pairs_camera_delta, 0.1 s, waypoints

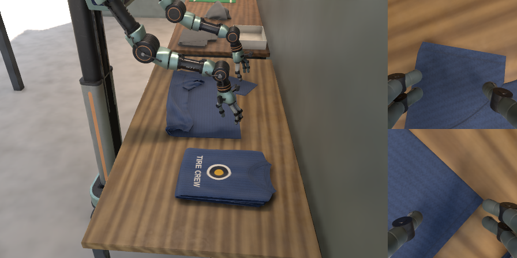R 163 -53 1527, 22 79 58, 67 31 -68, 71, tips 0 -44 146, 12 43 146, -12 44 147. L 274 -304 1880, 30 79 54, -45 61 -65, 71, tips 0 45 145, 12 -44 147, -12 -43 147. Base. Camera 924, 0 -82 -58

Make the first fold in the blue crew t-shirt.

R: position x=+4 y=+0 z=+0 rotation rx=+1.7 ry=+7.1 rz=+3.8 grip=+1 thumb thumb_x=+0 thumb_y=+0 thumb_z=+0 index index_x=+0 index_y=+0 index_z=+0 middle middle_x=+0 middle_y=+0 middle_z=+0 | L: position x=+7 y=+1 z=+0 rotation rx=+0.7 ry=+2.0 rz=-0.2 thumb thumb_x=+0 thumb_y=-1 thumb_z=+0 index index_x=+0 index_y=-1 index_z=+0 middle middle_x=+0 middle_y=+0 middle_z=+0 | base forward=+0 left=+0 turn_left=+0.0
